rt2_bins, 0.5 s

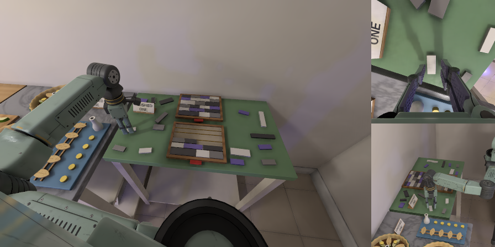R 519 416 836, 0 0 -100, -80 -60 0, 36. Base. Head 22 48. Camera 229 29 1314, 62 25 -74, 37 -93 0

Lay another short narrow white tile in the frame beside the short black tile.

0 131 129 121 128 128 130 179 128 128 128 128 128
